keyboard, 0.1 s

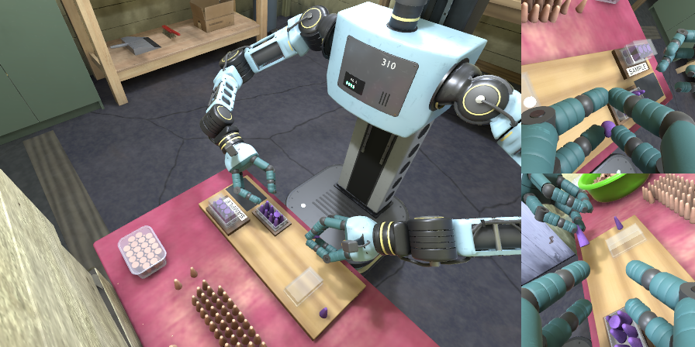R 8 557 449, 54 42 -73, -83 43 -36, 28, tips 19 -22 131, 19 22 131, -19 23 131, -19 -22 131. L 121 560 328, -75 57 34, -11 -60 79, 0, tips 19 7 130, 19 -7 130, -19 -10 131, -19 10 131. Base. Camera 710, 0 73 68, 100 0 0

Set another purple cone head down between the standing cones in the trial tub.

R> a4 r4 w1 k1 e2 l3 x1 L> a8 r3 w3 i4 q1 j2
